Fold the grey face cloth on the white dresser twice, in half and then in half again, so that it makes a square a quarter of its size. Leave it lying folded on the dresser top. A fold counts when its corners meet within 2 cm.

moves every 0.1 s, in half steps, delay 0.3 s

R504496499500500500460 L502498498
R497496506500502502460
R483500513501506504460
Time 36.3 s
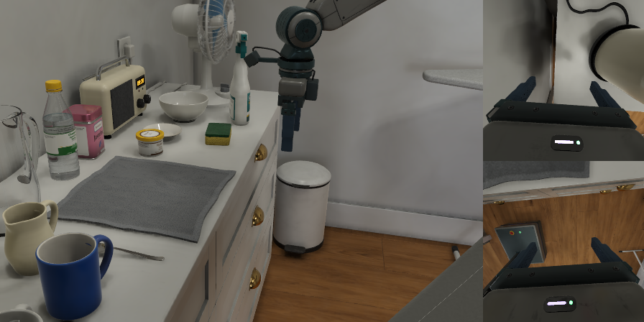C523 R528584474500600500523500597110e606485488 L394579251500600500522500597110e483543249

R464504528503514507500
R443512542502520511500
R425520553502524513460
R413530559502528511470
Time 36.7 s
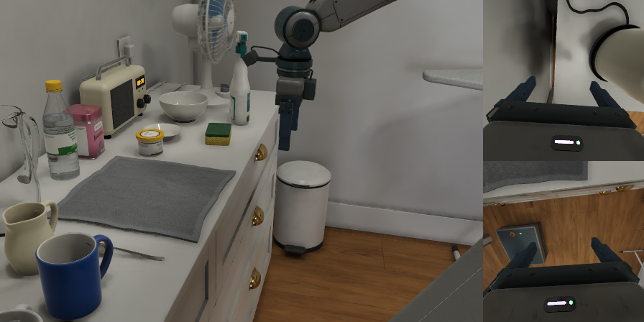C523 R525584477498600500526500597094e610496485 L394579251500600500522500597110e483543249

R411538558501528506500
R414544555500528502500
R428540545500522500500
R445532534500518500500
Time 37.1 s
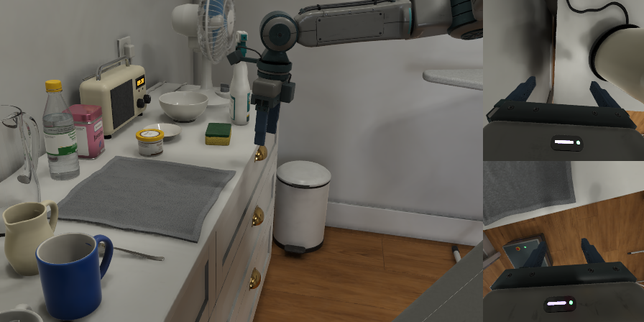C523 R511590488493600501542502591054e606526475 L394579251500600500522500597110e483543249

R467520522
hold
R497500504502502500500
hold
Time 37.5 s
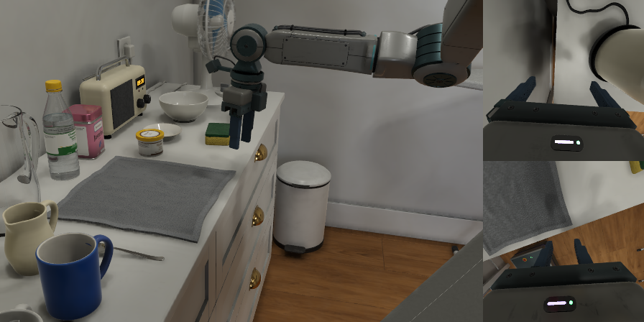C523 R502596494493600501550503586043e593540467 L394579251500600500522500597110e483543249

hold
hold
hold
hold
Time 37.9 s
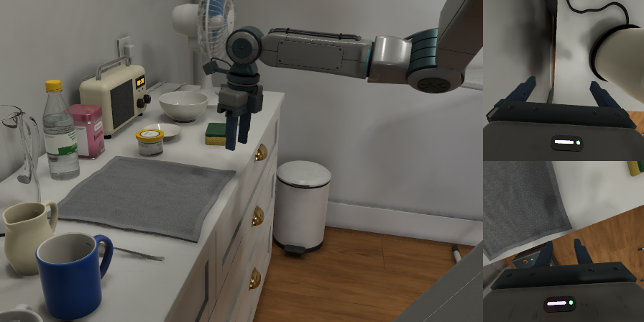C523 R501596494493600502551502586043e592541467 L394579251500600500522500597110e483543249

hold
R504494499
hold
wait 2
R500506502498510500500
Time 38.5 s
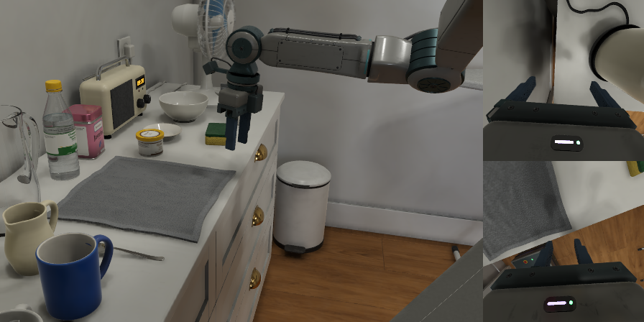C523 R501596494493600502551502586043e592541467 L394579251500600500522500597110e483543249

R497518507496522499500
R492528511494532499500
R490534512494538499500
R490536512492540498500
R490538512492542498500
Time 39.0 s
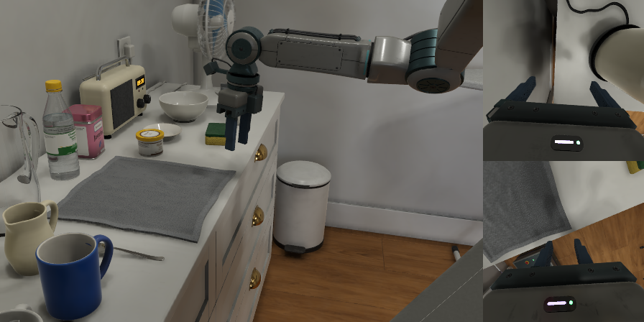C523 R501598495494600501557503582043e590542466 L394579251500600500522500597110e483543249

R490540512492540498500
R490546510494538499500
R495548507496528499500
R497548504
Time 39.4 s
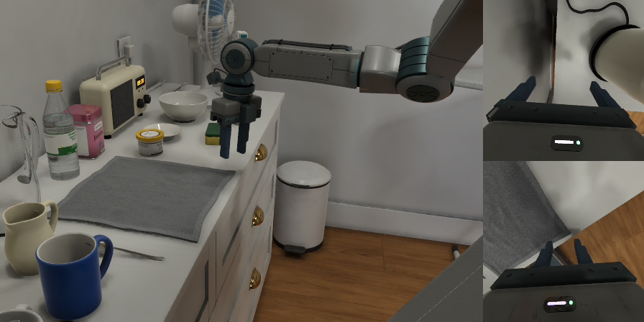C523 R499605498494600497577506564043e585546463 L394579251500600500522500597110e483543249

R500538502500508500500
R500526500500502500488
R500512500
R502504502500500500477
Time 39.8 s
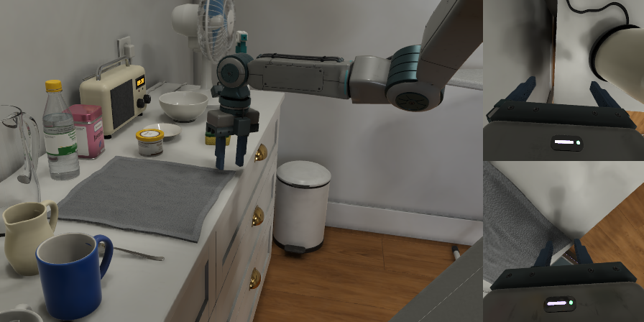C523 R498613499494600496584507554043e581549460 L394579251500600500522500597110e483543249

R499498504
R499498504502500500490
R499498506502500500490
R499498506500500500490
